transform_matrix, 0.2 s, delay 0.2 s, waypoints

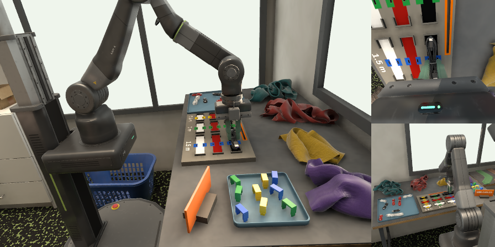R 587 -121 44, 0 0 -100, 100 1 0, 18. Base. Camera 510 -841 433, -10 90 -41, 99 6 -11
matrix: -0.009 1.000 0.003 0.587 1.000 0.009 -0.002 -0.121 -0.002 0.003 -1.000 0.044; gripper: 0.018
base: 0.000 0.000 0.000

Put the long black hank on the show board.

matrix: 0.000 1.000 0.001 0.588 1.000 0.000 -0.008 -0.121 -0.008 0.001 -1.000 0.036; gripper: 0.030
